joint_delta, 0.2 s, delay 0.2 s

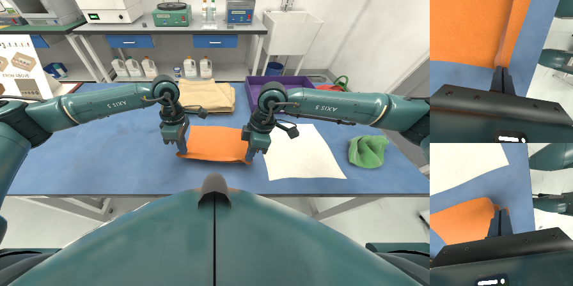R joints 82 41 -91 113 -87 84 -11, 366 -114 63, -17 10 -98, -98 11 18, 3. L joints 78 36 -84 106 -89 91 -27, 394 108 65, -18 -7 -98, -98 12 17, 2. Torso joints 346. Base. Head 0 52. Camera 105 0 468, 62 0 -78, 0 -100 0

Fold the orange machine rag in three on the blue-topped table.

R487466509372571538409503 L499438498351556549425503 E499500
